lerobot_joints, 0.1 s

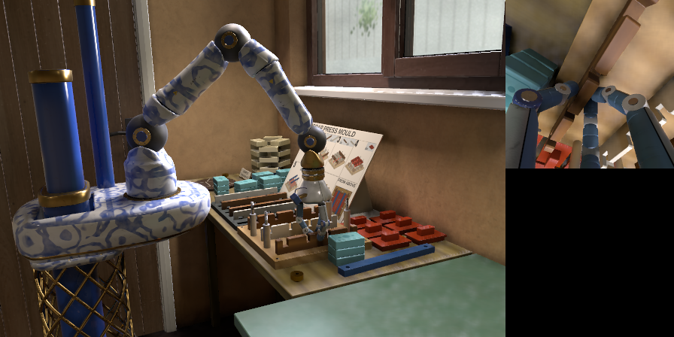R joints 23 41 -9 107 7 31 -126, 451 -236 39, 0 -5 -100, -1 100 -5, 12, tips 0 -24 147, 7 6 146, -7 6 146. Torso joints 542. Base. Camera -78 -1224 468, 33 92 -21, 94 -35 -4
{"j1.pos": 22.6, "j2.pos": 41.3, "j3.pos": -9.0, "j4.pos": 107.3, "j5.pos": 6.8, "j6.pos": 30.5, "j7.pos": -126.0, "grip.pos": 9, "thumb_x.pos": 0.0, "thumb_y.pos": -23.7, "thumb_z.pos": 146.8, "index_x.pos": 7.3, "index_y.pos": 5.7, "index_z.pos": 145.8, "middle_x.pos": -7.5, "middle_y.pos": 5.7, "middle_z.pos": 146.5, "t1.pos": 541.9, "forward.pos": 0.0, "left.pos": 0.0, "turn_left.pos": 0.0}

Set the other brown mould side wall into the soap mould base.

{"j1.pos": 22.5, "j2.pos": 40.9, "j3.pos": -9.1, "j4.pos": 107.3, "j5.pos": 6.8, "j6.pos": 30.9, "j7.pos": -126.0, "grip.pos": 14, "thumb_x.pos": 0.0, "thumb_y.pos": -28.3, "thumb_z.pos": 146.2, "index_x.pos": 13.8, "index_y.pos": 9.1, "index_z.pos": 145.3, "middle_x.pos": -14.0, "middle_y.pos": 8.7, "middle_z.pos": 145.9, "t1.pos": 541.9, "forward.pos": -0.1, "left.pos": 0.2, "turn_left.pos": 0.0}
